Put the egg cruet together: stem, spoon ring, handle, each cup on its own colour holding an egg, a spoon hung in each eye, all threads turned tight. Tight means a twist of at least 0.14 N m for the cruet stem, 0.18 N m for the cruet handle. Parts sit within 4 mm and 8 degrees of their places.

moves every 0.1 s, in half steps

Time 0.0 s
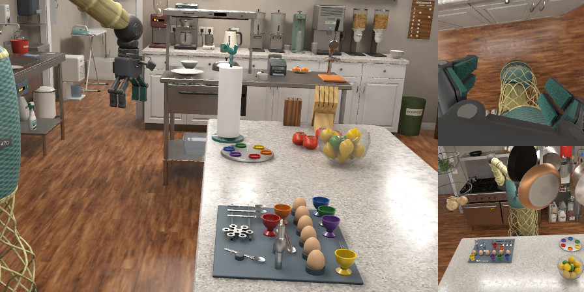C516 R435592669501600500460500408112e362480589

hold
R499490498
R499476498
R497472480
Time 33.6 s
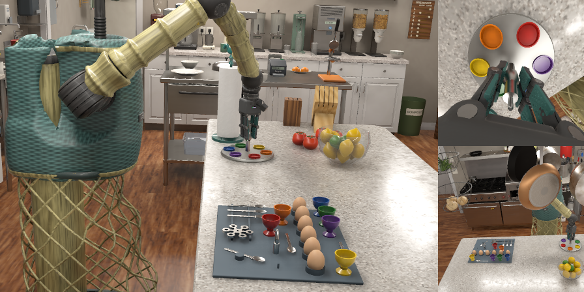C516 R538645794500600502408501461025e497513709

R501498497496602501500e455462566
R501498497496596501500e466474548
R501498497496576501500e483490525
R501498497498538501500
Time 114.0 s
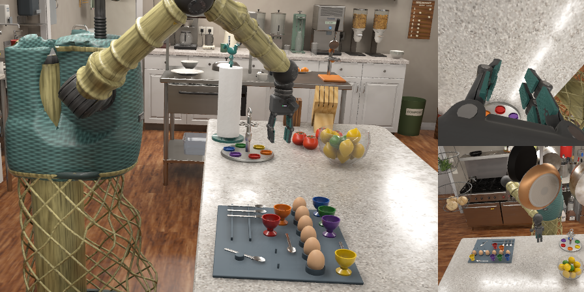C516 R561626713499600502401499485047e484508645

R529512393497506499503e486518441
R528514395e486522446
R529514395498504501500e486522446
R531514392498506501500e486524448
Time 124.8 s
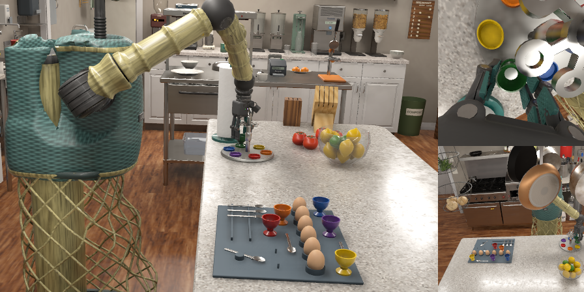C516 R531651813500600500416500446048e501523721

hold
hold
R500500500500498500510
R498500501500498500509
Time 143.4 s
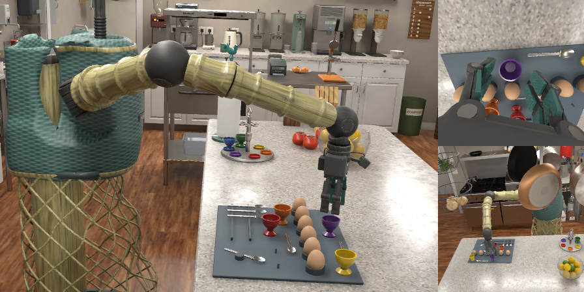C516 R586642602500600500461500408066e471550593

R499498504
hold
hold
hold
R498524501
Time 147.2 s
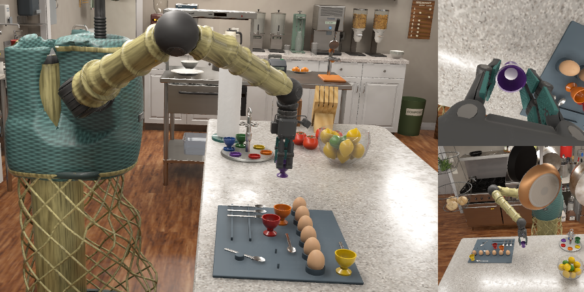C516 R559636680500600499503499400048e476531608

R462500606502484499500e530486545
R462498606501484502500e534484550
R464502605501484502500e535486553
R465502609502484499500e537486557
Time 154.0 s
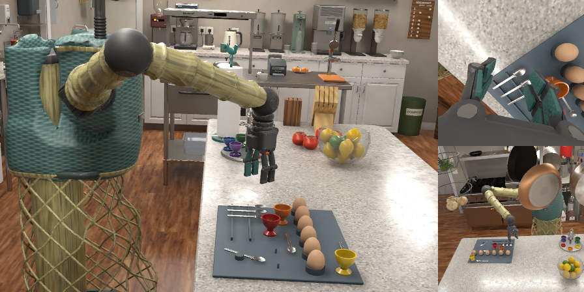C516 R539639647500600501559501419066e448543581

R514492392e450526466
R515492389498498501500e454524469
R515494389e459524474
R515494389e462522477
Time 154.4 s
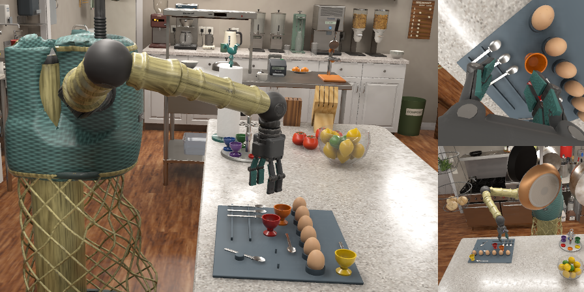C516 R541638623500600501560501420066e438549574

R514494392e466522480
R512496399497498499500
R511500409
R508512442
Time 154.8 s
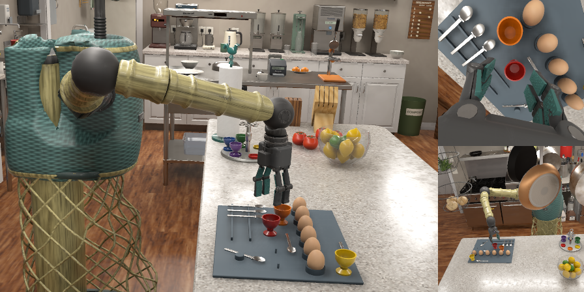C516 R543638602500600501560501420066e431553571

R504524475
R502518495
hold
hold
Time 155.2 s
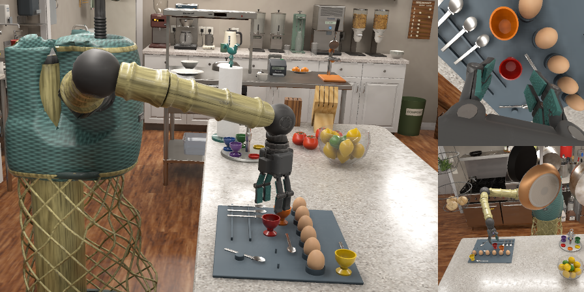C516 R544642600500600500560500420066e431554570

hold
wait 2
R501498504
hold
hold
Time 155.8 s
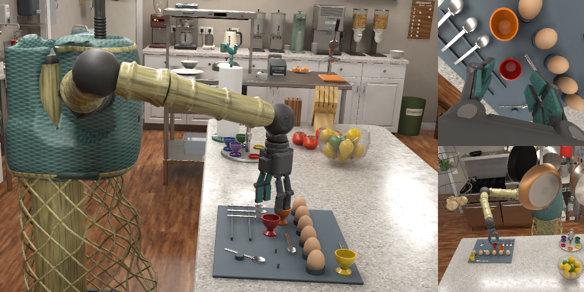C516 R544641600500600500560500420066e432554570

hold
R498512501
R498526501
R501540502e508516497
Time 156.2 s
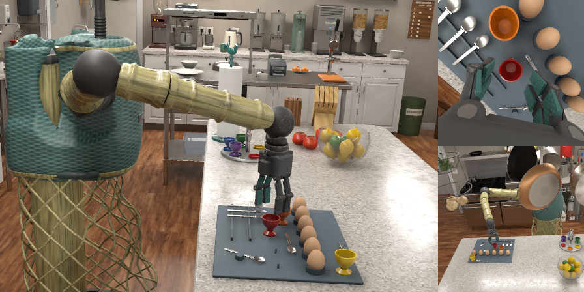C516 R544644600500600500560500420066e432555570

R501548502
R498540501
R498526501
R499510503
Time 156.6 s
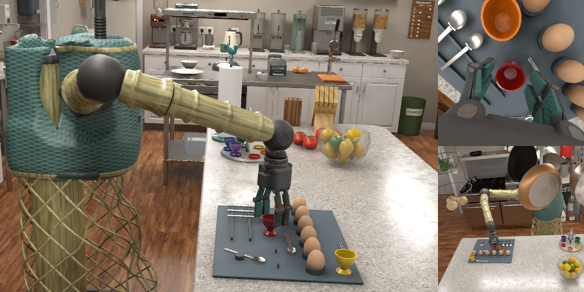C516 R544653600500600500560500420066e434557570

hold
hold
R500498500500500500476
hold
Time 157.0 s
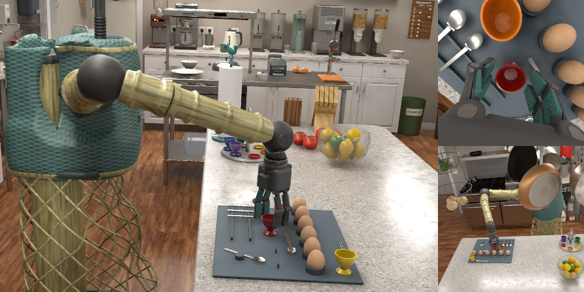C516 R544653600500600500560500420066e434557570

hold
hold
hold
hold
R499480503
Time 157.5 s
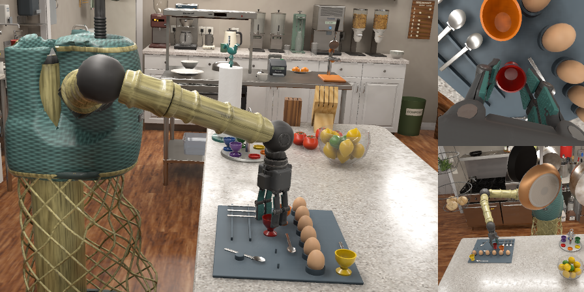C516 R544653600500600500560500420049e434557570

R500458506500500500490
R500432525500496500500e492482503
R500420549500492500500e498474507
R501436576500488500500e513468514
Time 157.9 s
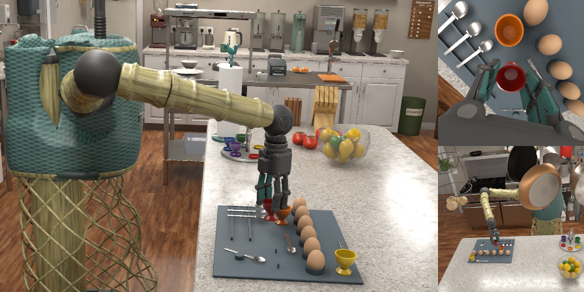C516 R544641605500600500563500422049e432553571

R500462599501484502500e531470521
R500486610501484502500e540474524
R501496614500482500500e545474527
R500500612500482500500e550476529
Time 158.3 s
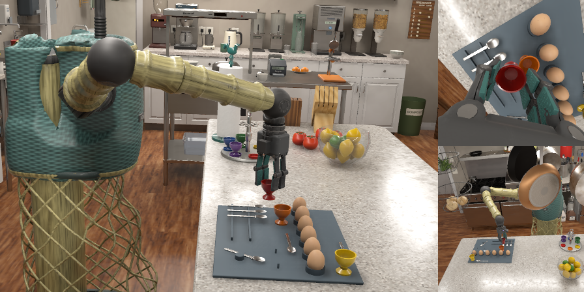C516 R544636628500600499572500430048e440547576

R498502613502482499500e552476533
R499502614502482499500e555476538
R501500614502482499500e559478541
R500500612503482501500e559480543
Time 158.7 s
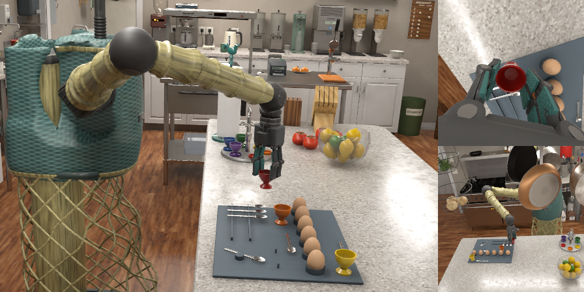C516 R544636652500600499581499441048e452541584

R499500614503482501500e563480548
R500502612500482500500e562480551
R501500614502482499500e563482554
R501500614502482499500e562484559
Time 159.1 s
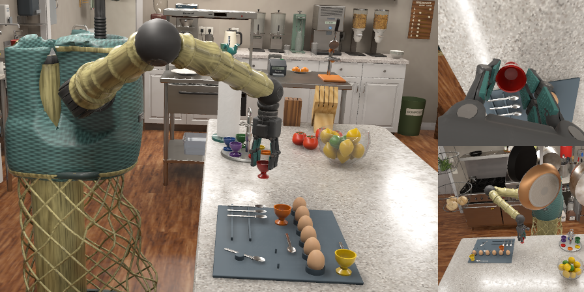C516 R544636677500600500588500452048e466537596

R500500612502482499500e561486561
R500500612502482499500e563488565
R500500612502484499500e561488568
R500502612500484500500e561492572
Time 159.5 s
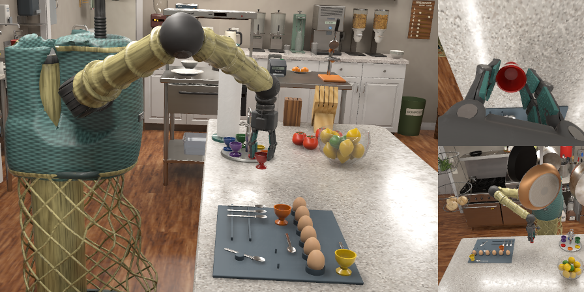C516 R544636701500600500593500464048e480533610

R500502612500482500500e558494577
R500500612502482499500e554496577
R500500612502482499500e553498579
R500500612502482499500e552500584
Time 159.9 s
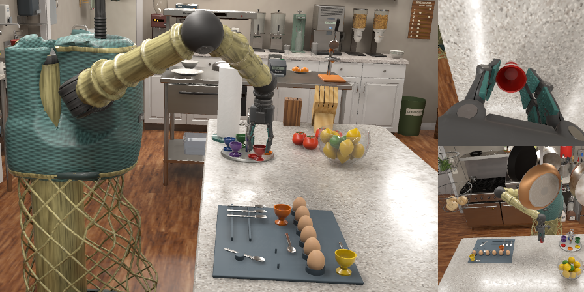C516 R544637725500600499597500477048e493532628

R500500612502482499500e547502583
R500502612502482499500e546504586
R500500612502482499500e542506587
R500500612502482499500e539510590
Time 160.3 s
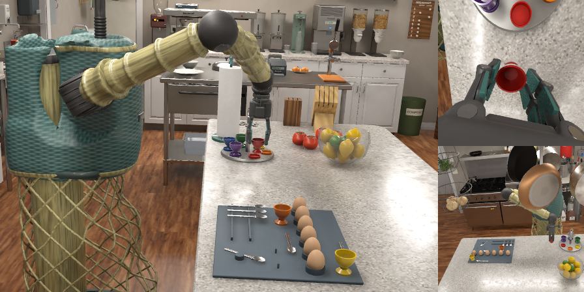C516 R544637750500600500600500491048e503533647

R500502612500482500500e536512591
R500502604500484500500e532514586
R499506591502486499500e525514574
R499518558502490499500e519518549
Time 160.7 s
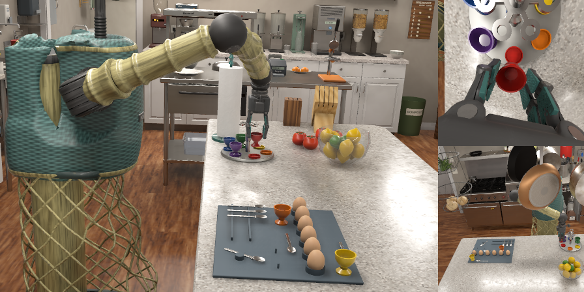C516 R544638772499600500600501503048e510536666

R500528525
R502520506
R500506500
hold
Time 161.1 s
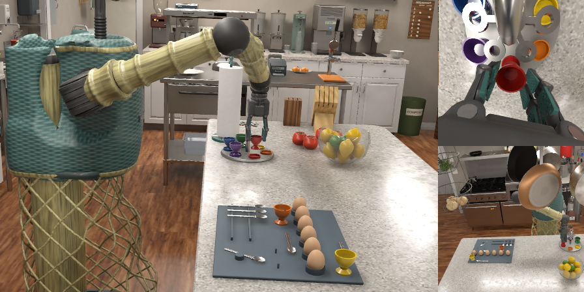C516 R544642775499600500600501505048e511538670

hold
hold
hold
R499500498
hold
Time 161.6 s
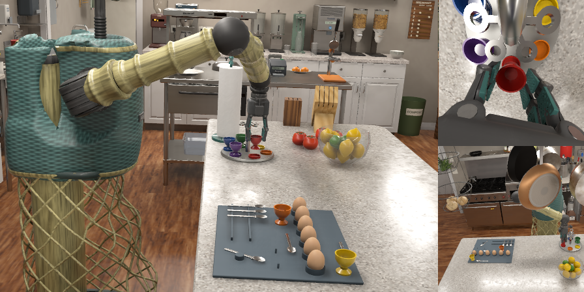C516 R544642775499600500600501505048e511538670

hold
hold
R500516500
R499530503
